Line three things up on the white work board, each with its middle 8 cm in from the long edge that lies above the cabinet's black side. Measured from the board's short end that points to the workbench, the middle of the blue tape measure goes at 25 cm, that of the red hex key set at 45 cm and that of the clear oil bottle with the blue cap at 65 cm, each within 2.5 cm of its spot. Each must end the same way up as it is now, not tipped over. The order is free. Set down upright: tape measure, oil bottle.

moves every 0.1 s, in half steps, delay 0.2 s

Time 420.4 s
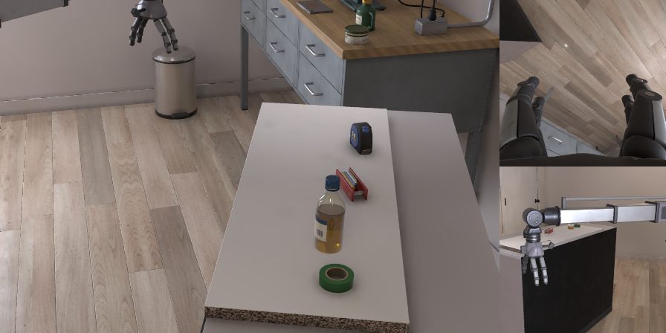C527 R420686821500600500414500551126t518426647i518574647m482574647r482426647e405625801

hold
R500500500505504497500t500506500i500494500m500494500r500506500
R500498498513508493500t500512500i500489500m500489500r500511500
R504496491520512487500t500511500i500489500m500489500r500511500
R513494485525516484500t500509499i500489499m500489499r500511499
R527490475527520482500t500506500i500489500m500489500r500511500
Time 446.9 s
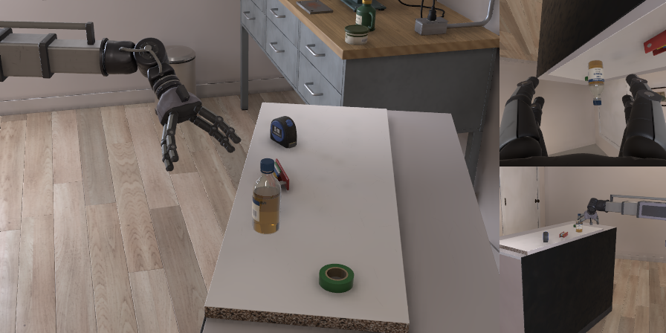C527 R475667589548558434581500559126t518426646i518574647m482574647r482426647e422631631

hold
hold
hold
hold
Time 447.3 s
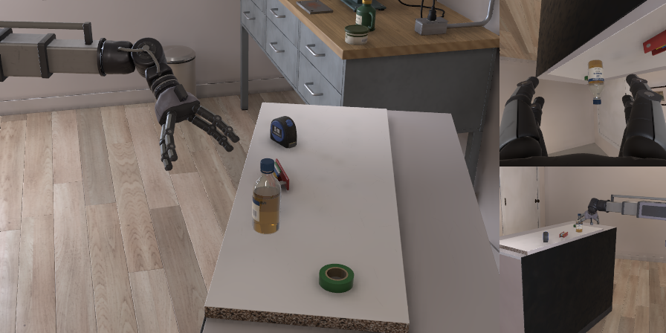C527 R475667589549558434580500560126t518426646i518574647m482574647r482426647e420631631

hold
hold
hold
hold
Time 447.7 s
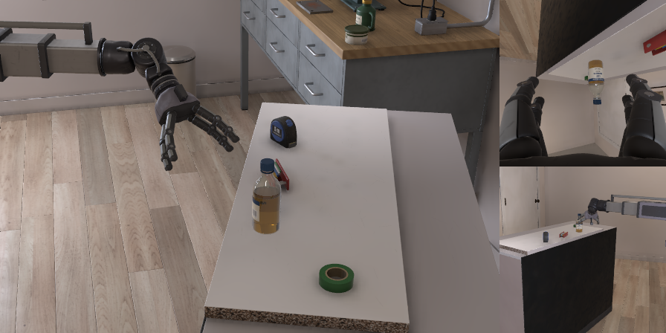C527 R475667589549558434580500560126t518426646i518574647m482574647r482426647e420631631

hold
hold
hold
hold
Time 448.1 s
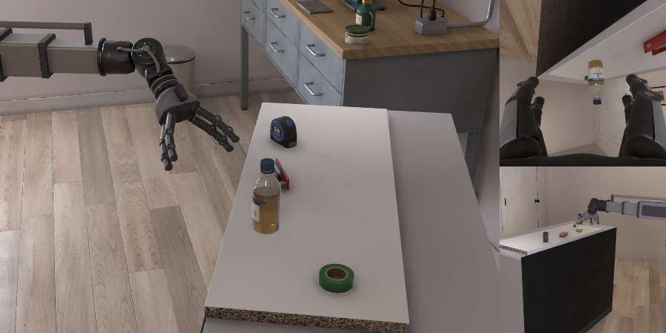C527 R475667589549558434580500560126t518426646i518574647m482574647r482426647e420631631

done
